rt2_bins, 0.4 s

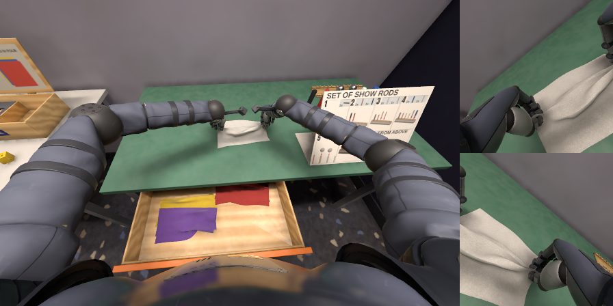R 669 -199 849, 2 3 -100, 100 4 3, 0, tips 16 37 124, 21 52 126, 4 52 125, -12 47 122, -27 49 109. L 654 8 849, 3 -3 -100, -100 -3 -3, 0, tips 16 -42 123, 22 -55 126, 4 -55 125, -12 -49 122, -27 -51 109. Base. Head -3 54. Camera 123 -4 1379, 58 -3 -81, -5 -100 0

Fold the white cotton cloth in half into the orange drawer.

0 128 128 131 128 128 128 255 128 128 128 128 128 128 128 127 128 128 128 128 128 128 128 128 128 131 128 128 128 255 128 128 128 128 128 128 128 128 128 128 128 128 128 128 128 128 128 128 128 128
